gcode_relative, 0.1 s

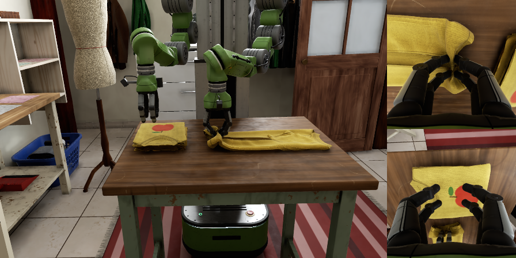R 433 -291 876, 0 0 -100, -100 0 0, 42, tips 18 -29 146, 18 29 147, -18 29 147, -18 -29 146. L 465 -53 818, 0 0 -100, 0 -100 0, 3, tips 18 9 147, 18 -9 146, -18 -6 147, -18 12 147. Base. Camera 1450 -105 1182, -94 -3 -33, -2 100 -3

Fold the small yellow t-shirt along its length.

T1 G91 G1 X0.0 Y0.0 Z0.0 A0.0 B0.0 C0.0 S41.9
T2 G91 G1 X-0.4 Y1.9 Z5.7 A0.0 B0.0 C0.0 S0.0
